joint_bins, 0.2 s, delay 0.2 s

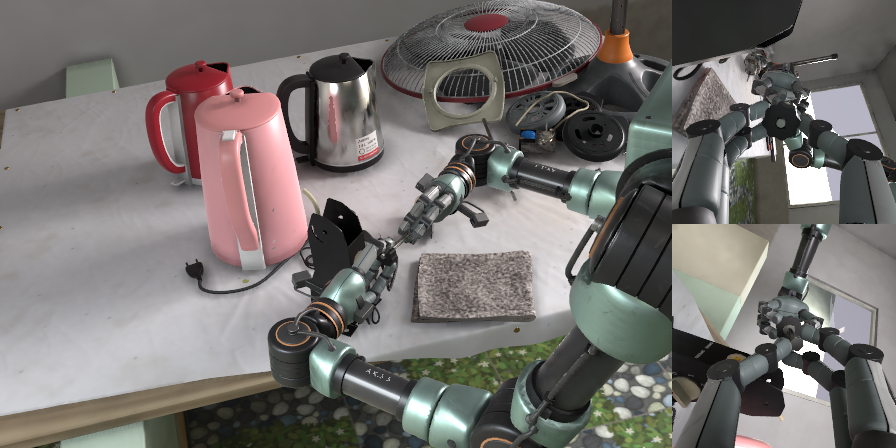R joints 14 9 78 -82 90 66, 499 -68 169, 3 100 -1, -44 3 90, 0, tips 0 -1 142, 12 23 147, -12 4 140. L joints 16 0 77 -91 91 -100, 503 1 178, -2 -100 -1, -23 0 97, 25, tips 0 21 144, 12 -22 147, -12 -21 146. Torso joints 641. Camera -48 902 1004, 47 -66 -58, -85 -52 -9

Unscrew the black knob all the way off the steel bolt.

128 128 128 128 128 128 0 128 128 128 128 128 128 128 126 127 129 128 128 126 130 144 21 128 128 128 128 128 128 128 127 129 128
